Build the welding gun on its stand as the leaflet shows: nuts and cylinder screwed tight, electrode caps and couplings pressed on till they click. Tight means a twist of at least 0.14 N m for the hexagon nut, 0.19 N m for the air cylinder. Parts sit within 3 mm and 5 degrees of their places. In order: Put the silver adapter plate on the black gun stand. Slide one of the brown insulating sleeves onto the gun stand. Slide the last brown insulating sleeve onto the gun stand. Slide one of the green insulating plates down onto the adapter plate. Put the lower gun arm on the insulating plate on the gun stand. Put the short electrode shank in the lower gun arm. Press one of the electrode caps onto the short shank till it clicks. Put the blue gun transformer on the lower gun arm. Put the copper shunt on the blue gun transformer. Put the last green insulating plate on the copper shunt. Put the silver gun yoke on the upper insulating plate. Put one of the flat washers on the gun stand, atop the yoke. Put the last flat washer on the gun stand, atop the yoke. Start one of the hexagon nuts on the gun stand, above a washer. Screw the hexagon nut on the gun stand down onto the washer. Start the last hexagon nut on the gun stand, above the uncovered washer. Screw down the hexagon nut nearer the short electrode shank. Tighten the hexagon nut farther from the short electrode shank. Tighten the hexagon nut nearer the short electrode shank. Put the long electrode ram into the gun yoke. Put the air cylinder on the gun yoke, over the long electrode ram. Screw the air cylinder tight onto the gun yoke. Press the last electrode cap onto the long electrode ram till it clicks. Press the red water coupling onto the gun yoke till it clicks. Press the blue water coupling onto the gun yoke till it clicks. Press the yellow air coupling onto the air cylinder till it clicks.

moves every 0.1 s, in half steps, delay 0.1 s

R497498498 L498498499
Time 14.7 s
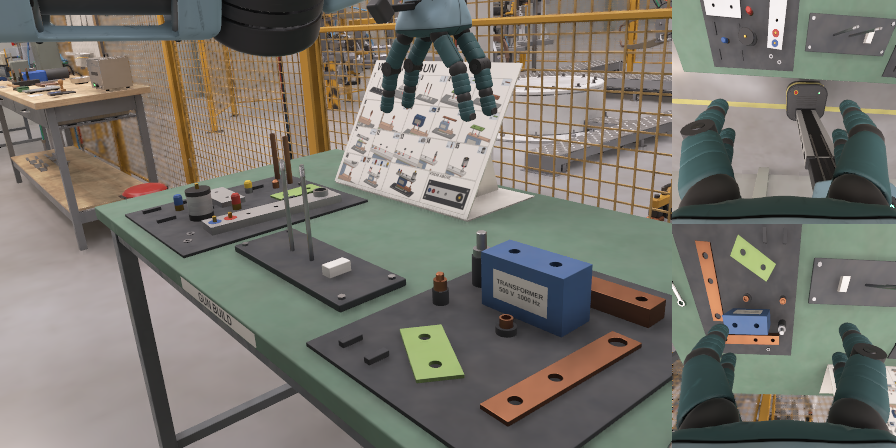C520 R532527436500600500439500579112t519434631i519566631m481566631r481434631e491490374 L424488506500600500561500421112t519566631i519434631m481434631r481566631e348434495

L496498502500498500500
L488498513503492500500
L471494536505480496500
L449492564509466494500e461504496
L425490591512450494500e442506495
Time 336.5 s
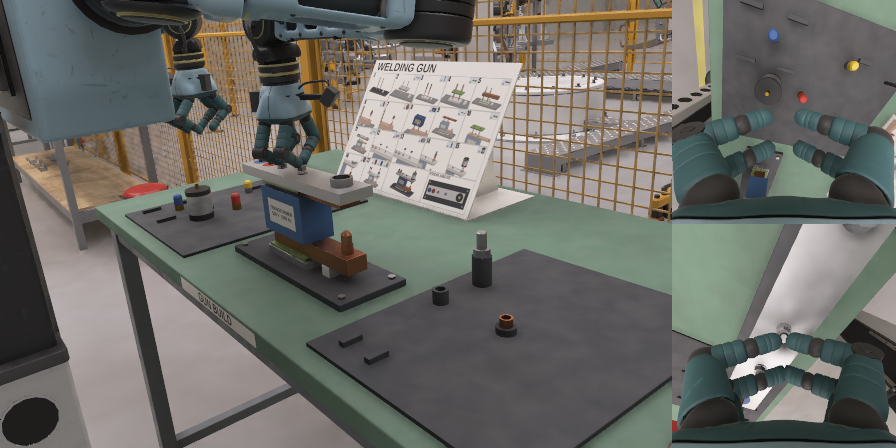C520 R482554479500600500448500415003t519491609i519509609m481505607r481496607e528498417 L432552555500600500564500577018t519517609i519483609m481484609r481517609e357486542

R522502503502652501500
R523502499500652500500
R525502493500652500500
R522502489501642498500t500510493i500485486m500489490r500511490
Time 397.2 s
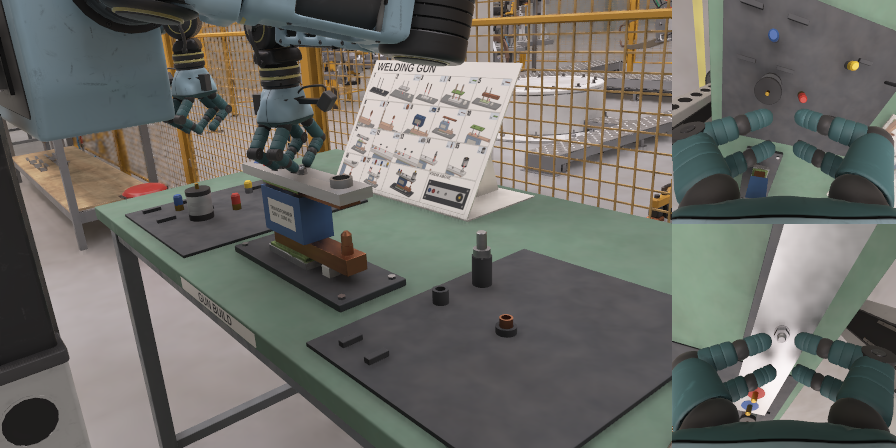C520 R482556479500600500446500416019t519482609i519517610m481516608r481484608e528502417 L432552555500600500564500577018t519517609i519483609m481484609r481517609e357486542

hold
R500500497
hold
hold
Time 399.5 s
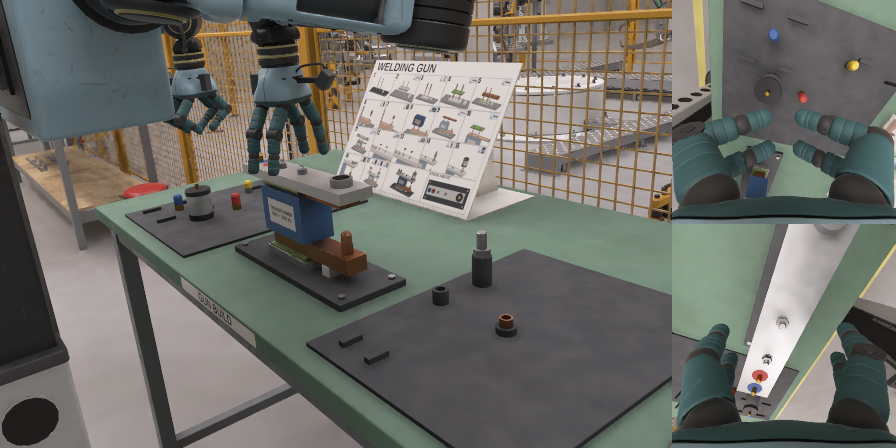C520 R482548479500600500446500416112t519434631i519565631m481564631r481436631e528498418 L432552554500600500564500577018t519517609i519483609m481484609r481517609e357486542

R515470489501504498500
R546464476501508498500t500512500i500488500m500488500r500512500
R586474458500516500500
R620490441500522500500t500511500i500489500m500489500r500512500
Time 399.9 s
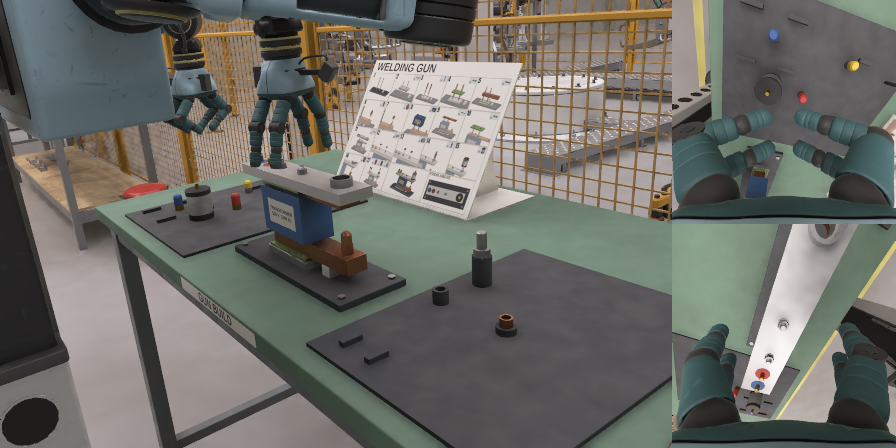C520 R485545478500600500445500417112t519436632i519564631m481564631r481436631e529497415 L432552555500600500564500577018t519517609i519483609m481484609r481517609e357486542

R637498430500524500500t500510499i500490499m500490499r500511499
R644500428500526500500t500511500i500489500m500489500r500511500
R644500428500526500500t500511500i500489500m500489500r500512500
R643502430498526499500t500512500i500488500m500488500r500512500
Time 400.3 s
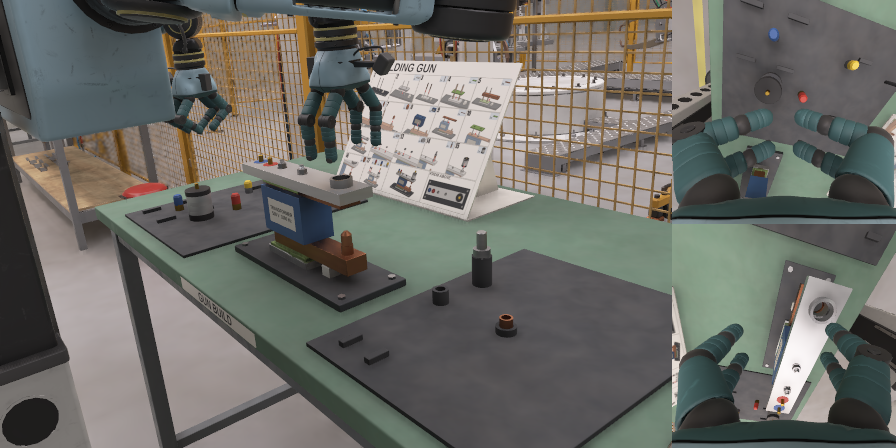C520 R507543468500600501434500425082t519452631i519550631m481549631r481451631e534495396 L432551554500600500564500577018t519517609i519483609m481484609r481517609e357486542

R643502430498526499500t500511500i500489500m500489500r500512500
R635510434498524499500t500511500i500489500m500489500r500512500
R622526439498522499500t500512500i500488500m500488500r500512500
R596556450500518497500t500512500i500488500m500488500r500512500
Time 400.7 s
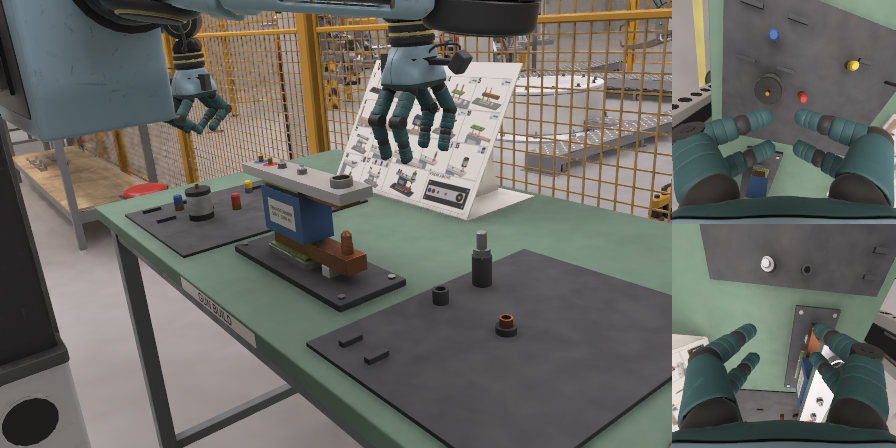C520 R531544456499600500424500435055t519465631i519537631m481537631r481465631e534493379 L432552554500600500564500577018t519517609i519483609m481484609r481517609e357486542

R565590467500512497500t500511500i500488500m500488500r500511500
R535606481t500506500i500494500m500494500r500505500
R514604490t500503500i500494500m500494500r500505500
R503578495t500504499i500495499m500495499r500505499
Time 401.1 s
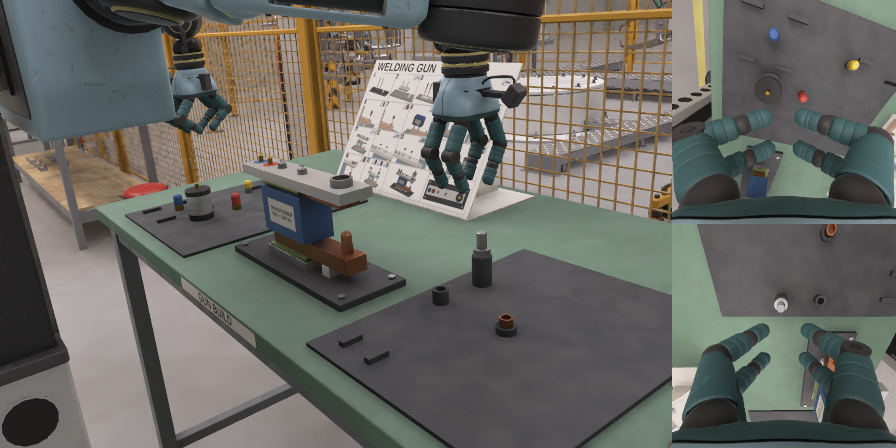C520 R544556450499600500419499442030t519478631i519524631m481524631r481477631e532497374 L432551554500600500564500577018t519517609i519483609m481484609r481517609e357486542

R498546499t500507498i500490497m500490497r500510497
Rt500500499i500498500m500498500r500501500
Rt500498500
Rt500496501i500503501m500503501
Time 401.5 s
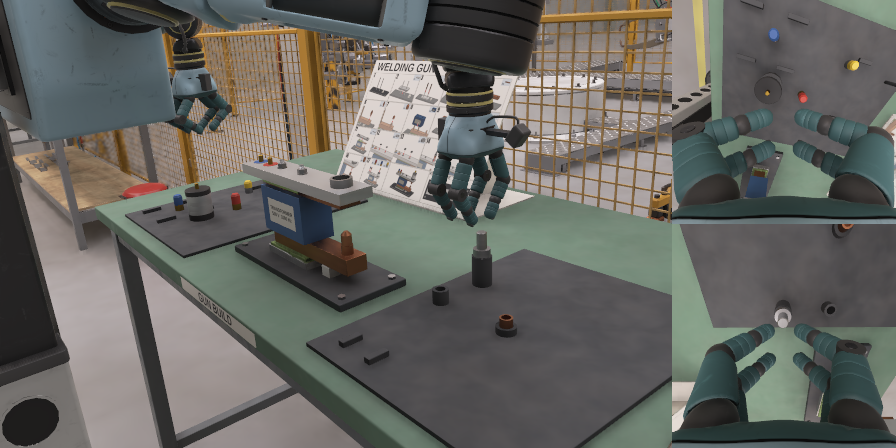C520 R545566450500600500419500442018t519483630i519517630m481517630r481483630e531500375 L432551554500600500564500577018t519517609i519483609m481484609r481517609e357486542

hold
R498498499500502500500
hold
hold
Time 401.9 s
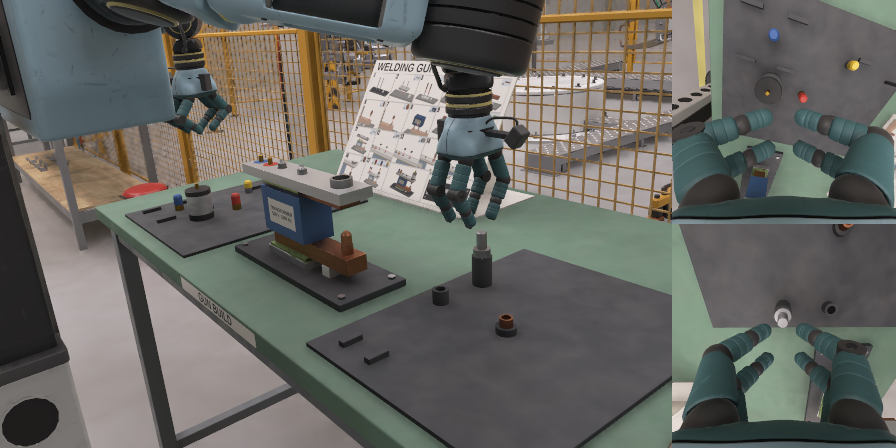C520 R545567450500600500418500442025t519479631i519520631m481520631r481480631e531500375 L432552554500600500564500577018t519517609i519483609m481484609r481517609e357486542

R500500497
hold
R500502497
R498514499
R500528500500498500500
R500536500
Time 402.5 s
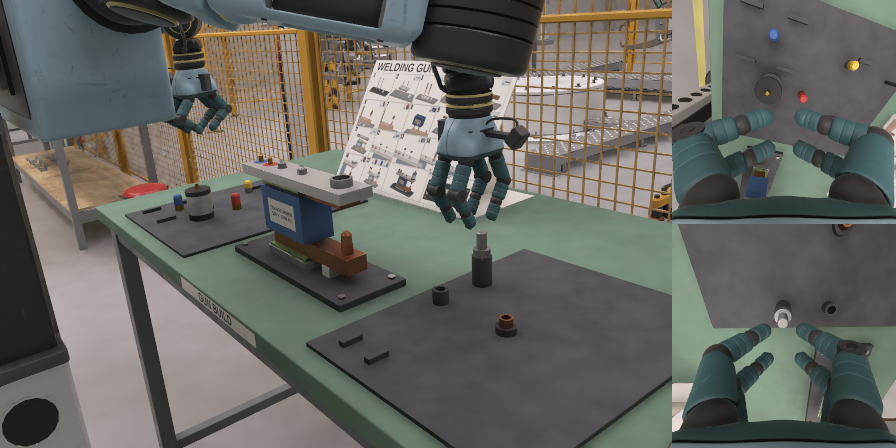C520 R545567450500600500418500443025t519479631i519520631m481520631r481480631e531500375 L432551554500600500564500577018t519517609i519483609m481484609r481517609e357486542

R498534499
R498526499
R498518499
R500510497
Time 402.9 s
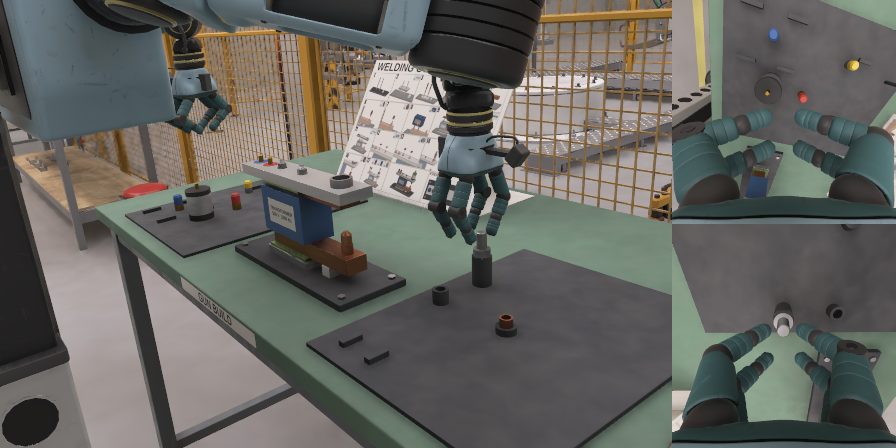C520 R545573450500600500419500442025t519479631i519520631m481520631r481480631e531502376 L432552554500600500564500577018t519517609i519483609m481484609r481517609e357486542

hold
hold
Rt500504500i500496500m500496500r500505500
Rt500505500i500495500m500495500
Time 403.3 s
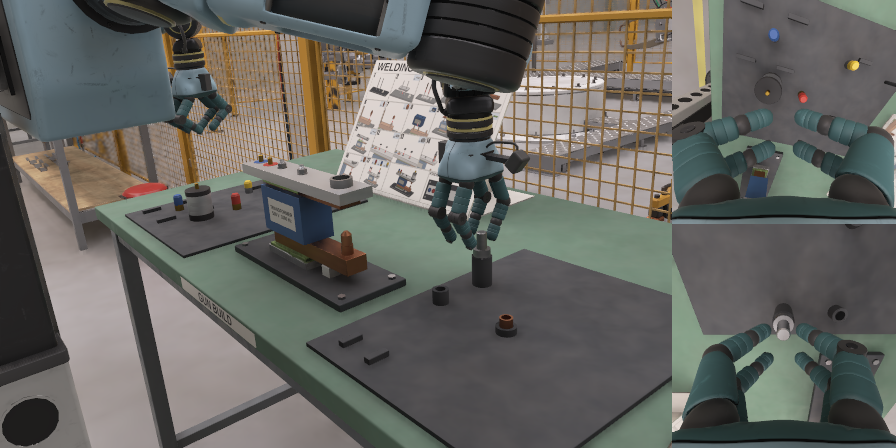C520 R545574450500600500419500442025t519479631i519520631m481520631r481480631e531503376 L432551554500600500564500577018t519517609i519483609m481484609r481517609e357486542

Rr500505500
Rt500505500i500495500m500495500r500505500
Rt500505500i500495500m500495500r500505500
Rt500505500i500495500r500505500
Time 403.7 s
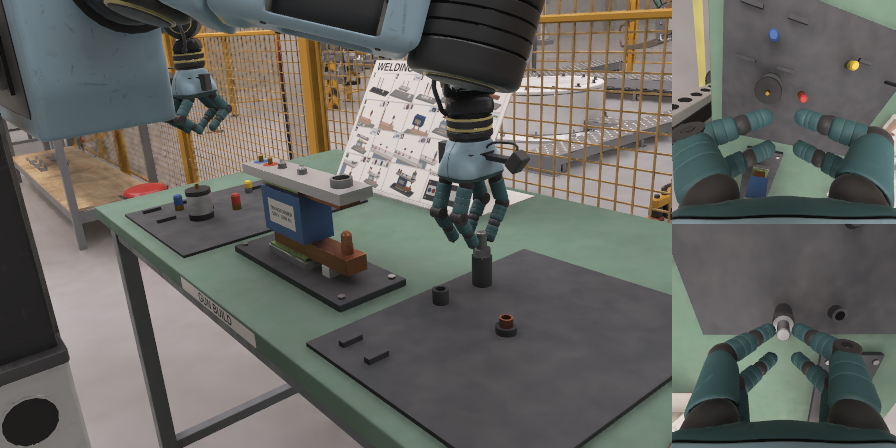C520 R545574450500600500419500442015t519484631i519516631m481516631r481485631e531503376 L432552554500600500564500577018t519517609i519483609m481484609r481517609e357486542

Rt500499500i500498500m500495500r500505500
Ri500501500m500495500r500505500
Rm500495500r500505500
Rm500495500r500505500
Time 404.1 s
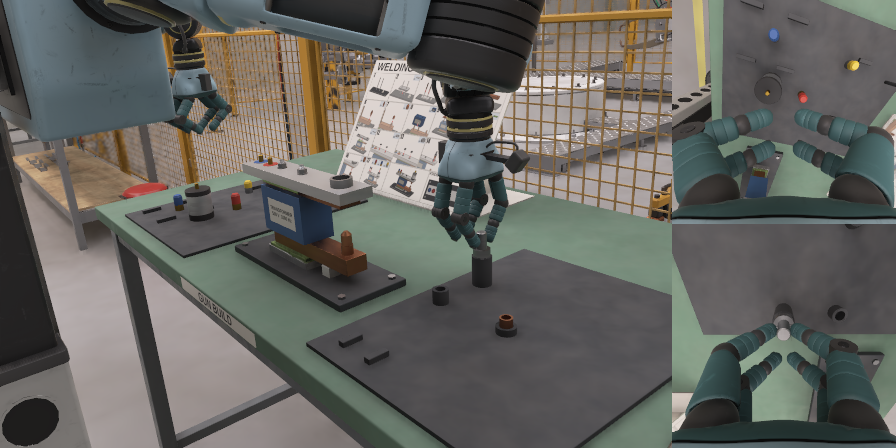C520 R545574450500600500419500442013t519485631i519514632m481510631r481491631e531503376 L432552554500600500564500577018t519517609i519483609m481484609r481517609e357486542

Rt500501500i500498500m500497500r500502500
Rt500505499i500492498m500495498r500505498
Rt500504500i500496500m500497500r500503500
Rt500501500i500498499m500498499r500503499
Rt500504498i500492497m500492497r500508497
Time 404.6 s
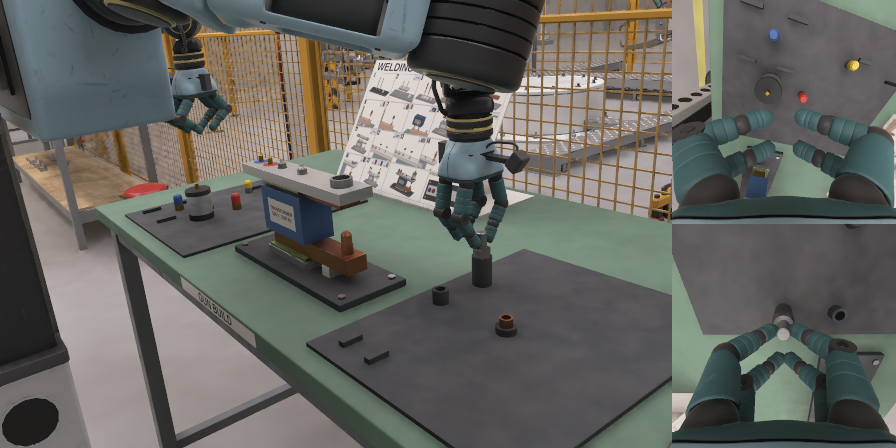C520 R545574450500600500418500442010t519486631i519513631m481507631r481494632e531503376 L432552554500600500564500577018t519517609i519483609m481484609r481517609e357486542

Rt500508496i500487494m500487493r500513493
Rt500510496i500484493m500485492r500516492
R498496499t500509496r500515492
R498488499
R498466499m500485493
R498432499e506472492
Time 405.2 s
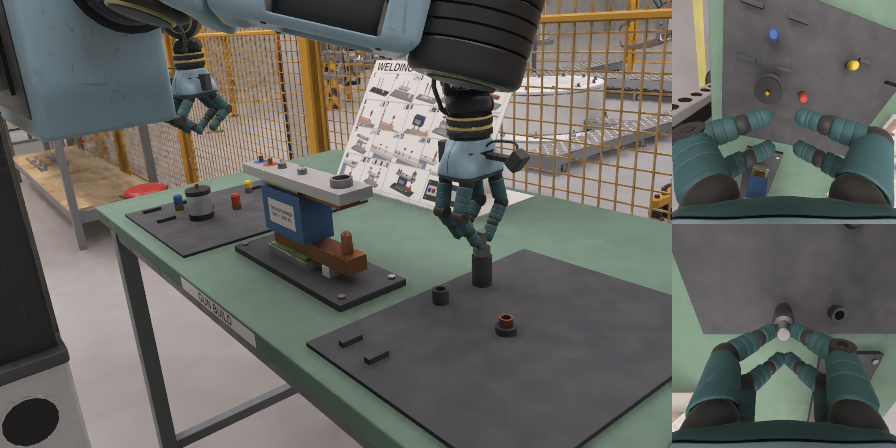C520 R545574450500600500418500442009t519487630i519512631m481506631r481495631e531503376 L432552554500600500564500577018t519517609i519483609m481484609r481517609e357486542

R493400500e509458491
R483382500
R463380503
R437392509
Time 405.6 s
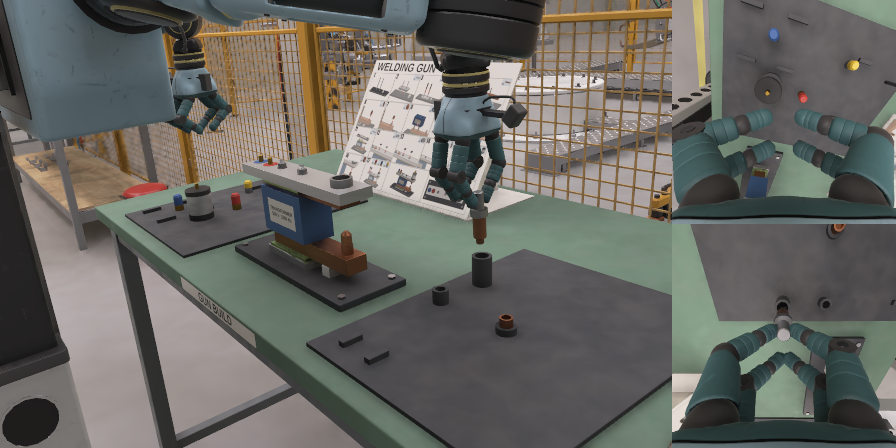C520 R543557450500600500418501442009t519487630i519512631m481506631r481495631e532497374 L432552554500600500564500577018t519517609i519483609m481484609r481517609e357486542

R411406515
R388420519
R375428522
R367432521499500502500
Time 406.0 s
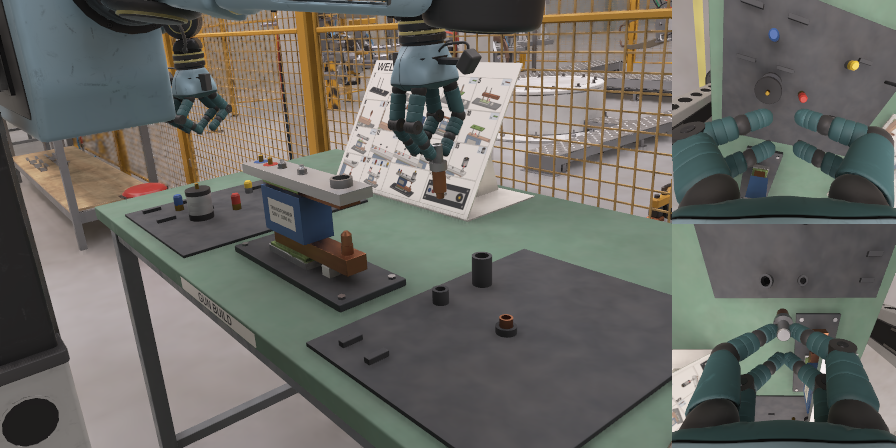C520 R528542453501600500418501442009t519487630i519512631m481506631r481495631e533493376 L432551554500600500564500577018t519517609i519483609m481484609r481517609e357486542

R366436520
R369438520
R385456517
R419488511
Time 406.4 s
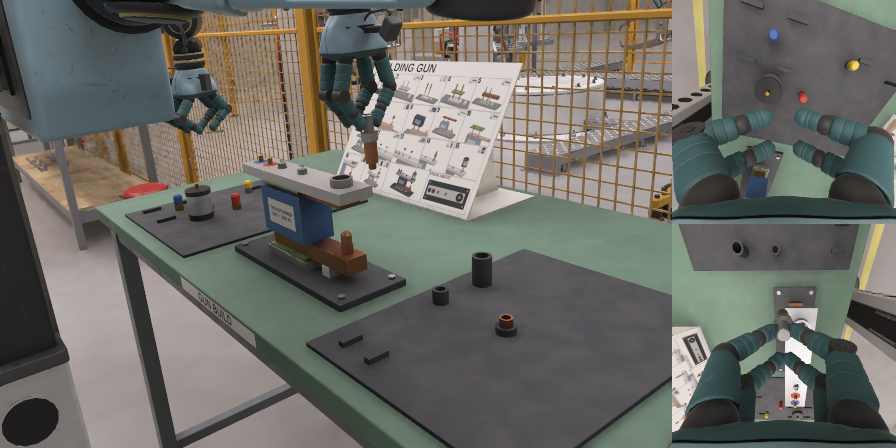C520 R507531457501600500418501442009t519487630i519512631m481506631r481495631e535490386 L432552554500600500564500577018t519517609i519483609m481484609r481517609e357486542

R455512505
R480516501
hold
hold
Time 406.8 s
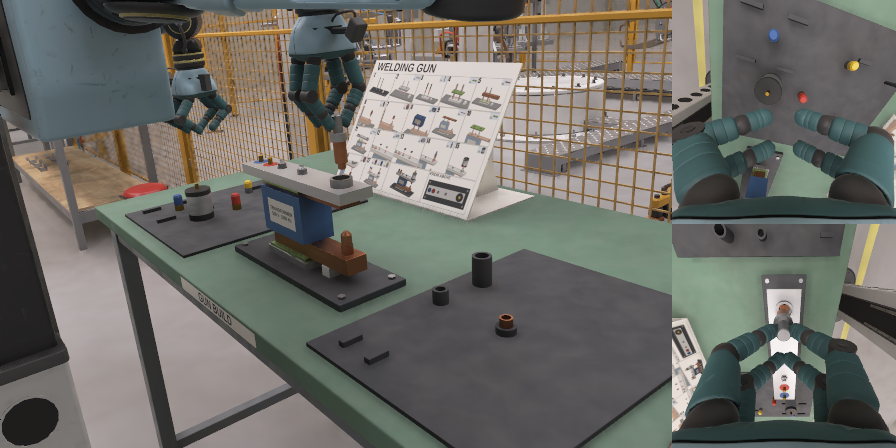C520 R499532459500600500418500442009t519487630i519512631m481506631r481495631e535490392 L432552555500600500564500577018t519517609i519483609m481484609r481517609e357486542

hold
hold
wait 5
R500498497499502502500
R500500497
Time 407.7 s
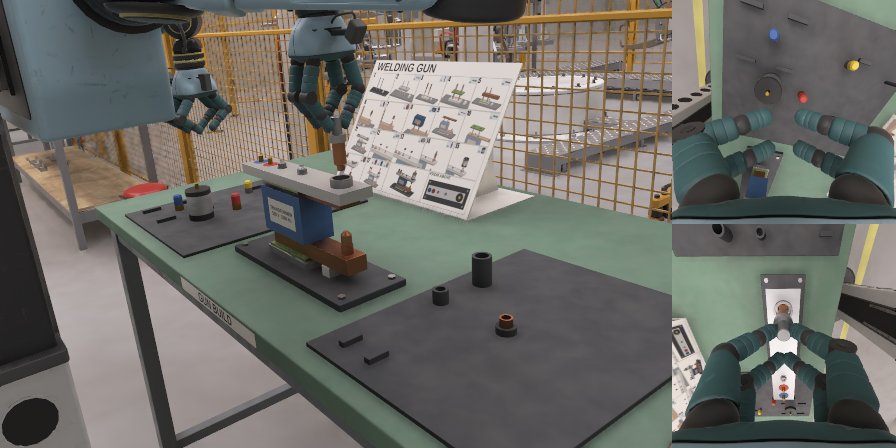C520 R499532458500600500418500442009t519487630i519512631m481506631r481495631e535491392 L432552554500600500564500577018t519517609i519483609m481484609r481517609e357486542

R500508497
R500516497
R500524497
R500526497500500500500
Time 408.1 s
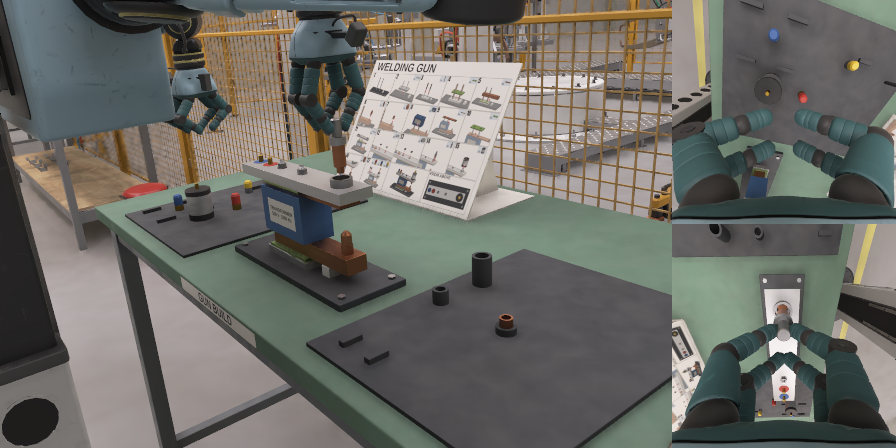C520 R499534458499600499418499443009t519487630i519512631m481506631r481495631e535491392 L432552554500600500564500577018t519517609i519483609m481484609r481517609e357486542

R500526497
R500522497
R500516497
R500512497
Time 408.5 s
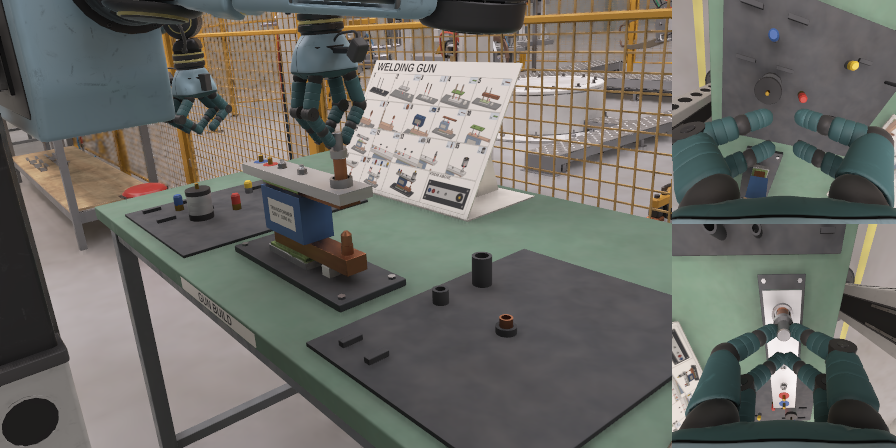C520 R499538459499600499418499443009t519487630i519512631m481506631r481495631e534493392 L432552554500600500564500577018t519517609i519483609m481484609r481517609e357486542

R500510497
R500508497
hold
R500502497
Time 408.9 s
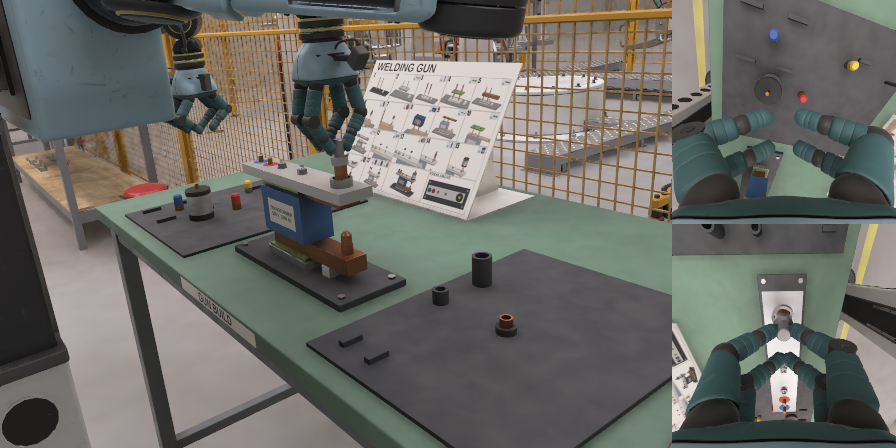C520 R499540459499600499418499443009t519487630i519512631m481506631r481495631e534494392 L432552554500600500564500577018t519517609i519483609m481484609r481517609e357486542

hold
hold
hold
R498508496
R498516496
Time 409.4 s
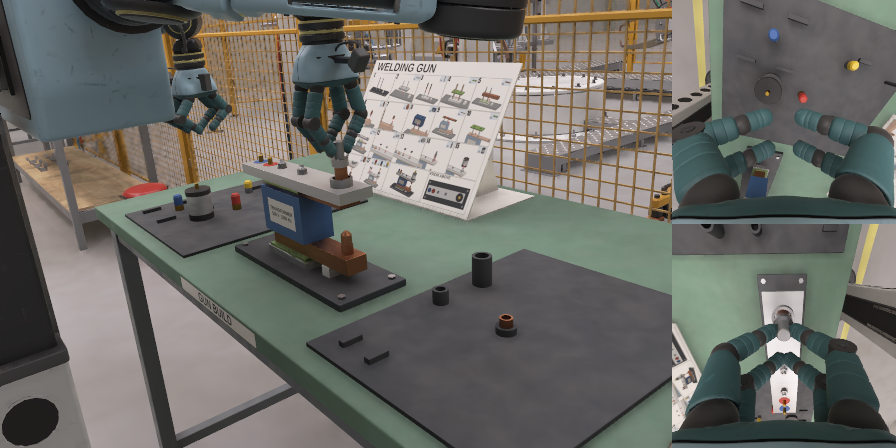C520 R499541459499600499418499443009t519487630i519512631m481506631r481495631e534495392 L432552554500600500564500577018t519517609i519483609m481484609r481517609e357486542

R498520496
R500518497
R500516497
R500514497
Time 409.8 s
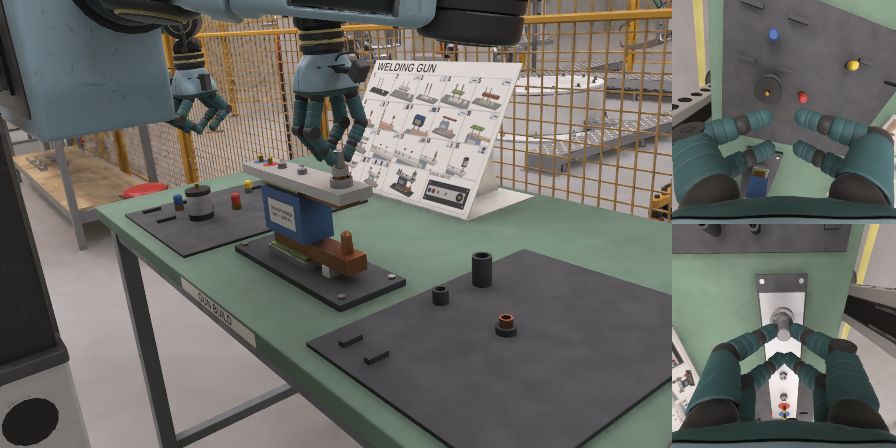C520 R499544459499600499418499443009t519487630i519512631m481506631r481495631e534496391 L432552554500600500564500577018t519517609i519483609m481484609r481517609e357486542

R500512497
R500512497
R500510497
R500510497
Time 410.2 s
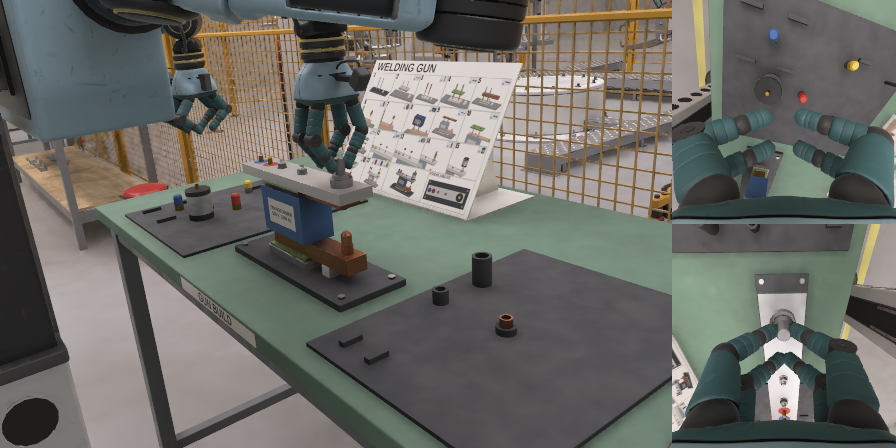C520 R499547459499600499418499443009t519487630i519512631m481506631r481495631e534497391 L432552554500600500564500577018t519517609i519483609m481484609r481517609e357486542

hold
hold
hold
hold
R500500497t500504499i500492497m500492497r500508497
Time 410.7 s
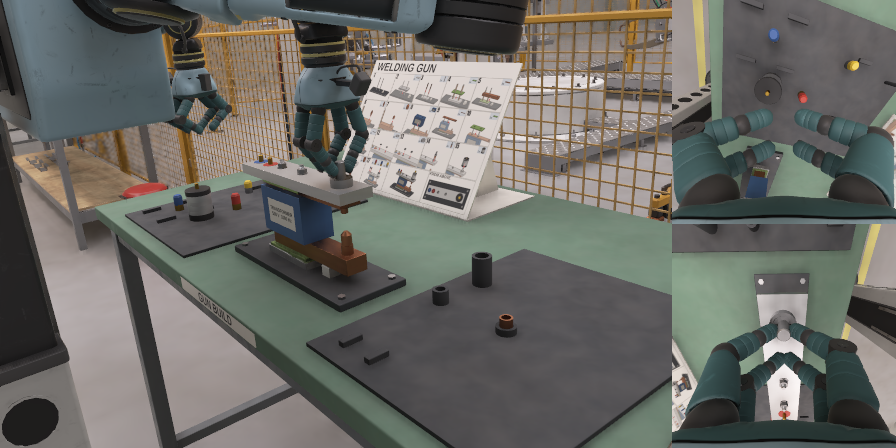C520 R499548459499600499418499443009t519487630i519512631m481506631r481495631e534498391 L432552554500600500564500577018t519517609i519483609m481484609r481517609e357486542

Rt500499500i500499500m500499500r500499500
Rt500498500i500502500m500502500r500498500
Rt500496500i500504500m500504500r500496500
Rt500491500i500509500m500514500r500487500
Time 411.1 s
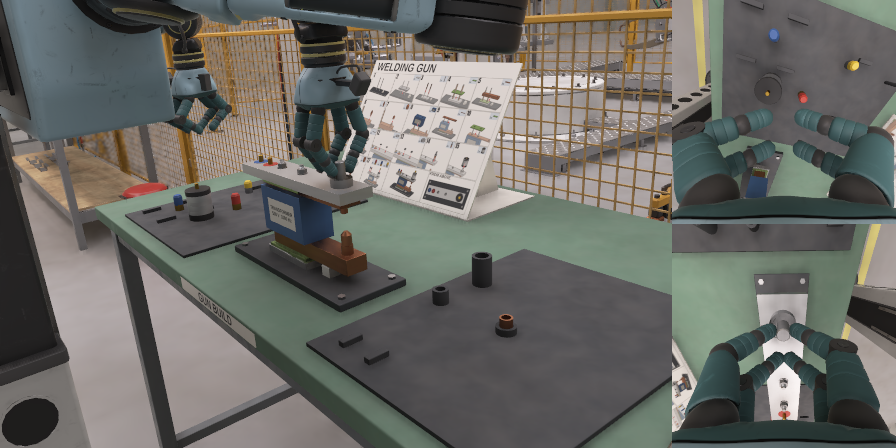C520 R499548459499600499418499443013t519485631i519514631m481507632r481492632e534498391 L432552554500600500564500577018t519517609i519483609m481484609r481517609e357486542

Rt500491500
Rt500497501i500505500
Rt500501500m500505499r500495499
R498494496
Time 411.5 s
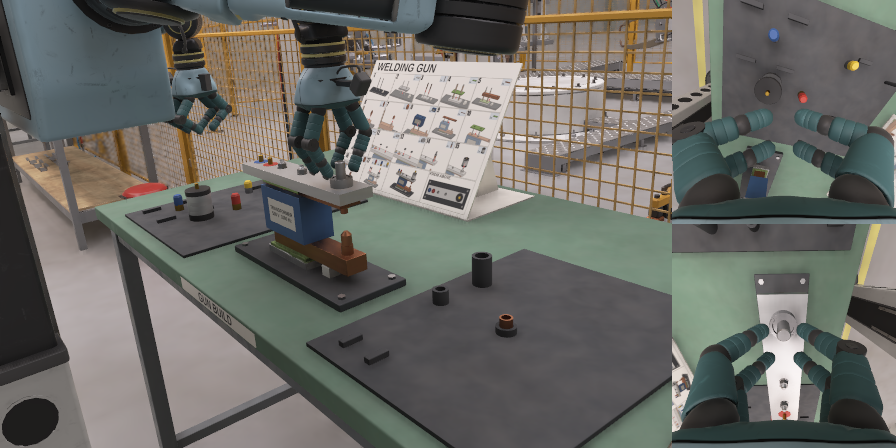C520 R499548459499600499418499443027t519478631i519521631m481520632r481481632e534498391 L432552554500600500564500577018t519517609i519483609m481484609r481517609e357486542

R498488496t500501500
R500474497
R500458497500498500500
R500456497
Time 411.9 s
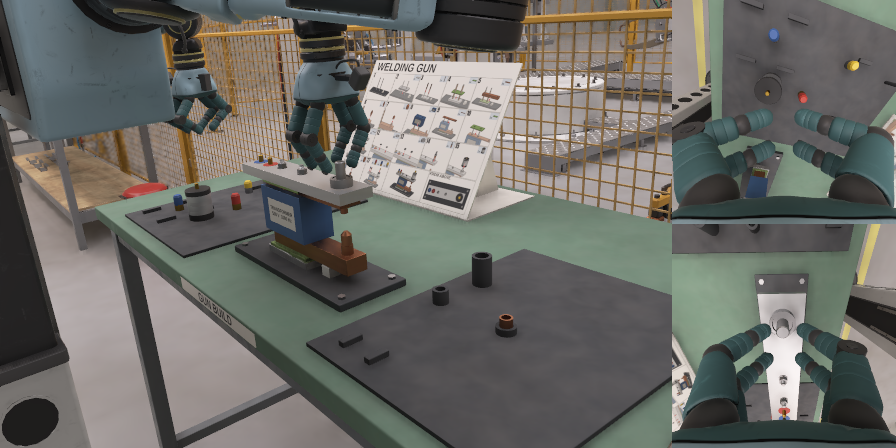C520 R499545458499600499418499443026t519479631i519521631m481521631r481480631e534497391 L432552554500600500564500577018t519517609i519483609m481484609r481517609e357486542

R500470497
hold
hold
hold
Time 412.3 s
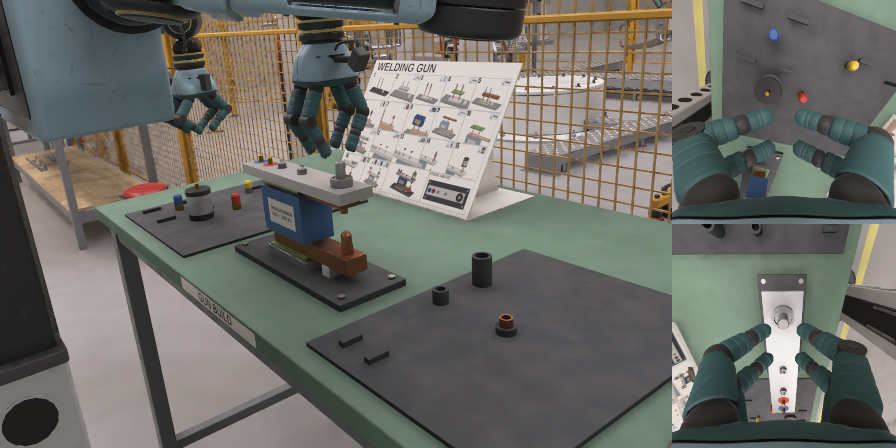C520 R499540458499600499418499442026t519479631i519521631m481521631r481480631e534495392 L432552554500600500564500577018t519517609i519483609m481484609r481517609e357486542

Lt500501500i500500501m500499501r500500501
Lt500506507i500495508m500494508r500506508
Lt500520518i500480519m500479519r500520519
Lt500536522i500462522m500462522r500538522
Lt500541515i500461516m500461516r500539516
Lt500528506i500467506m500467506r500533506
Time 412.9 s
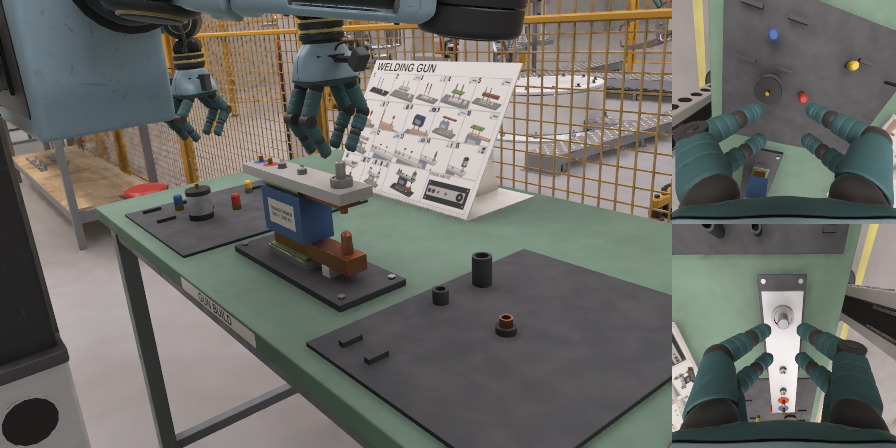C520 R499540458499600499418499442026t519479631i519521631m481521631r481480631e534495392 L432552554500600500564500577052t519535626i519467626m481467625r481533625e357486542

Lt500514500
Lt500506499
Lt500503499i500497499
R501496496 L498500496500496500500
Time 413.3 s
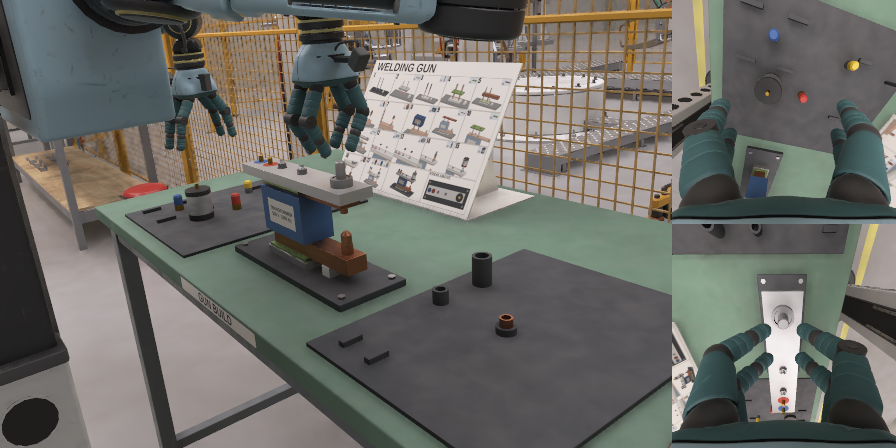C520 R499541458499600499418499442026t519479631i519521631m481521631r481480631e534495392 L432552554500600500564500577112t519564632i519435632m481435631r481565632e357486542

R505482489e503486490 L491514491500480500500
R519470477t500499500i500501500m500501500r500498500e502478472 L484530484500458500500t500494500i500506500m500506500r500494500
R549482449 L474552474500432500500t500488500i500512500m500512500r500488500
R577502419 L470566469500420500500
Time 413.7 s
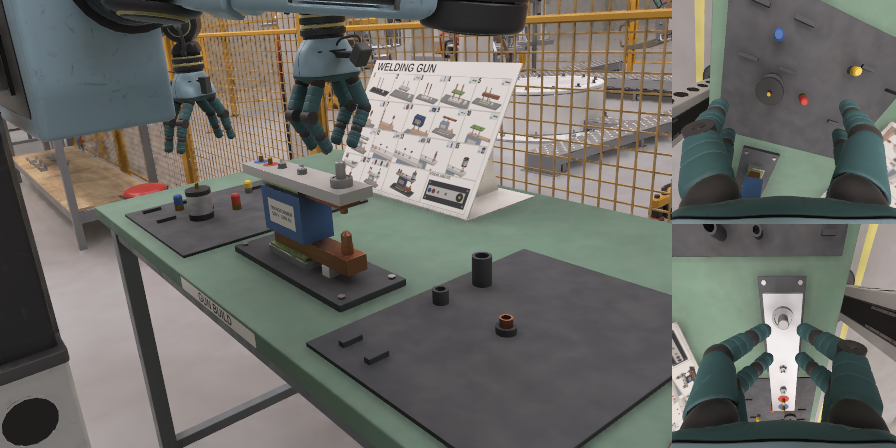C520 R500538457499600499418499442026t519479631i519521631m481521631r481479631e535493390 L431554554500600500556500583112t519565631i519435631m481435631r481565631e356486542

R597522397 L475568473500434500500t500490499i500511499m500511499r500490499
R606528389 L484562481500458500500t500489499i500510499m500511499r500490499
R607532387500500497500 L493542490500480500500t500489500i500511500m500511500r500489500
R608532388 Lt500495500i500511500m500511500r500489500
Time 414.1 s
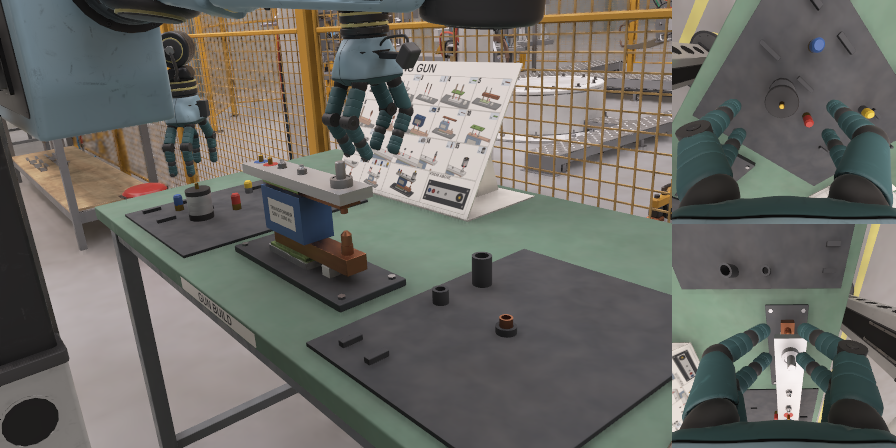C520 R514540443498600500418499442027t519478631i519522631m481522631r481478631e531491368 L427565550500600500521500598085t519550631i519449631m481449631r481552631e355486540

R606532389 Lt500492500i500512500m500512500r500488500
R606530389 L498500499t500496500i500504500m500504500r500496500
R606530389 Lt500491500i500511500m500511500r500489500
R605530390 Lt500499500i500499500m500499500r500501500
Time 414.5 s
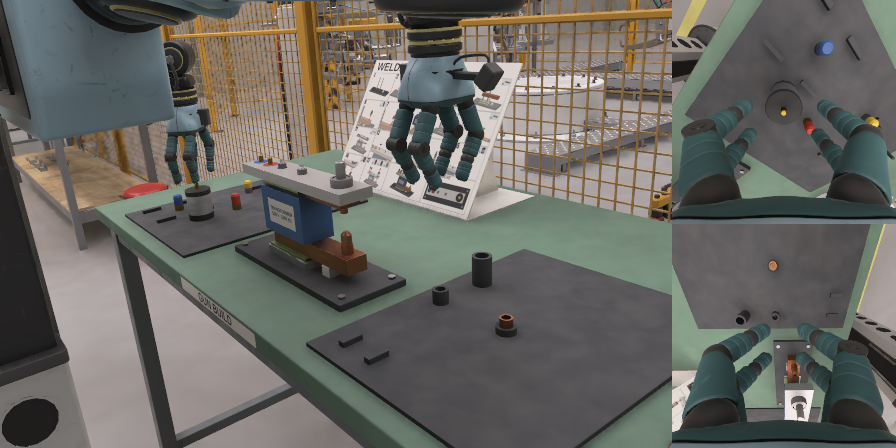C520 R533546424499600500418499442028t519478631i519522631m481522631r481478631e521488349 L426568549500600500517500598064t519541631i519461631m481461631r481540631e355486541

R591526405 Lt500501500r500501500
R570520425500502497500
R541512456
R519506479
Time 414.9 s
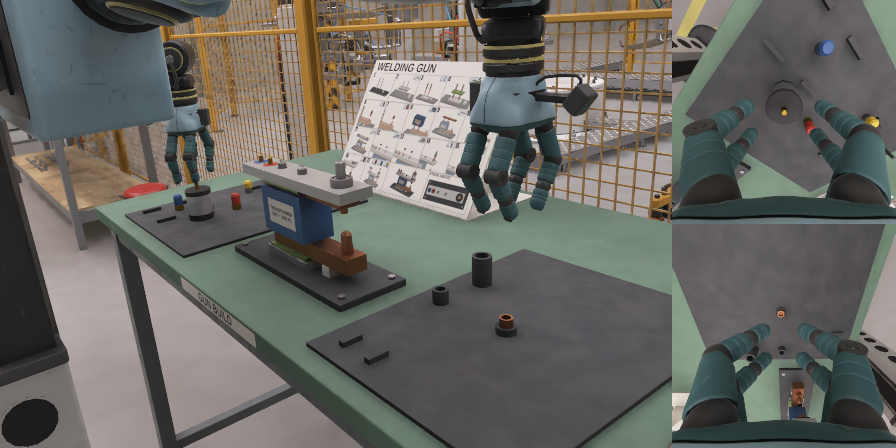C520 R547550409499600500418499442028t519478631i519522631m481522631r481478631e514485341 L427568549500600500518500598062t519539631i519461631m481461631r481539631e355486541

hold
hold
hold
hold
hold
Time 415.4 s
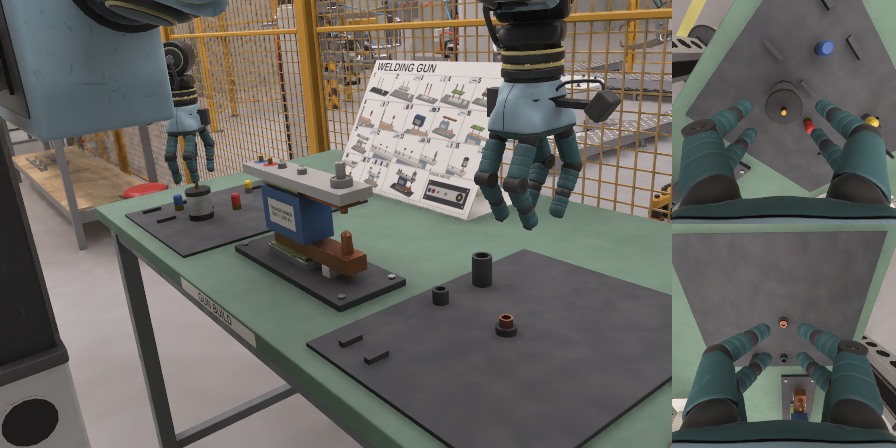C520 R551551405500600500418500443028t519478631i519522631m481522631r481478631e513485340 L427568549500600500518500598064t519540631i519460631m481460631r481540631e355486541

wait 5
L498512499501498498500
L498526499
L498542499
L497552498
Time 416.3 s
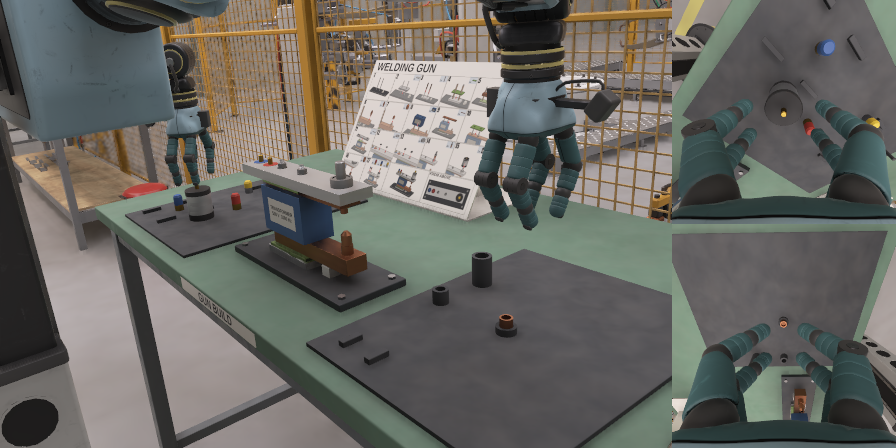C520 R551551405500600500418500443028t519478631i519522631m481522631r481478631e513485340 L427570549500600501517499599064t519540631i519460631m481460631r481540631e356486541

L498548499
L498540499
L498526499
L498516499
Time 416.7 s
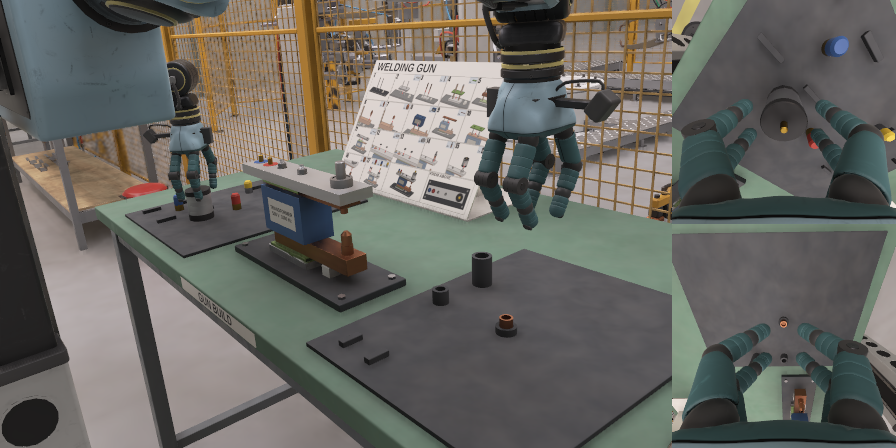C520 R551551406500600500418500443028t519478631i519522631m481522631r481478631e513485340 L427578549500600500517500599064t519540631i519460631m481460631r481540631e359487544

L497508498
L498504499
hold
Lt500494500i500506500m500506500r500494500
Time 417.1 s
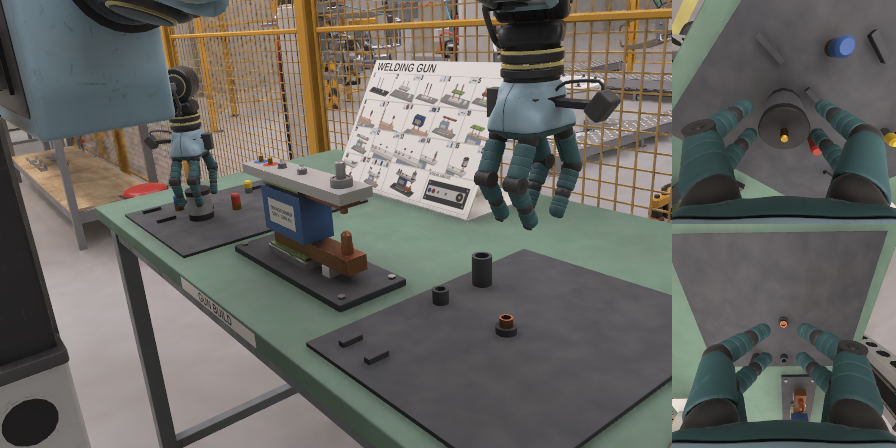C520 R551551405500600500418500443028t519478631i519522631m481522631r481478631e513485340 L426580549500600501517499599064t519540631i519460631m481460631r481540631e360487544

Lt500488500i500512500m500512500r500488500
Lt500488500i500512500m500512500
Lt500488500i500512500m500512500r500488500
Lt500488500i500512500m500512500r500488500
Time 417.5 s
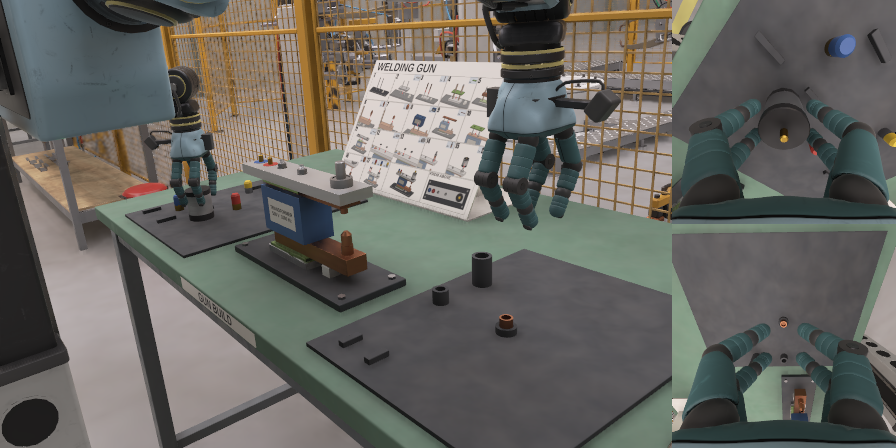C520 R551551406500600500418500443028t519478631i519522631m481522631r481478631e513485340 L427580549500600501517499599046t519531631i519468631m481468631r481532631e360487544

Lt500488500i500512500m500512500r500487500
Lt500496498i500506498m500506498r500494498
Lt500488495i500519493m500520493r500481493
Lt500479490i500533484m500533484r500469484
Lt500475489i500537480m500537480r500464480
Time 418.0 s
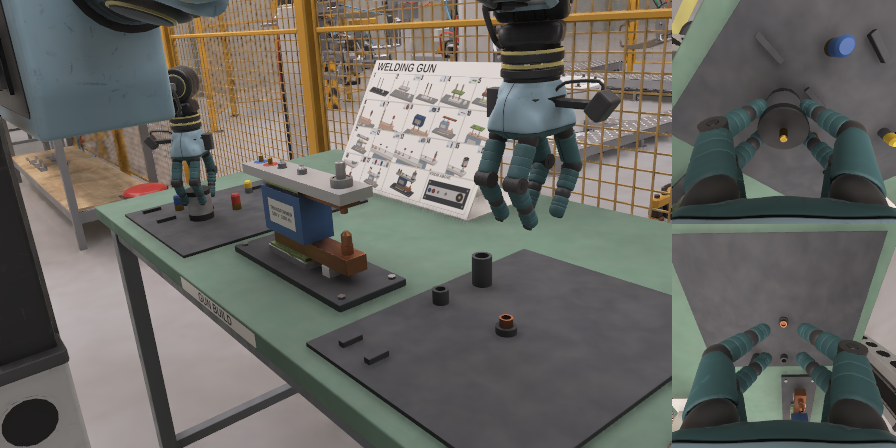C520 R551551406500600500418500443028t519478631i519522631m481522631r481478631e513485340 L427580549500600501517499599032t519524631i519476631m481476631r481524631e360487544

Lt500482493i500529487m500529487r500472487
Lt499484494i500527488m500528488r500475489
hold
Lm500527488r500474489
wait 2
L498490499
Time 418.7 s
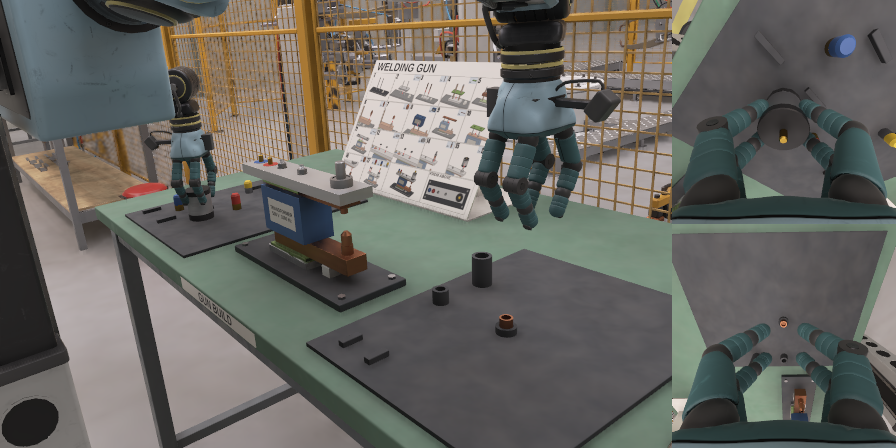C520 R551551406500600500418500443028t519478631i519522631m481522631r481478631e513485340 L427580549500600501517499599030t519523630i519477631m481477631r481523631e360487544

L498476499
L498438499
L500400497e460498470
L498364496t499482494i500529487m500529487r500472488e455504463
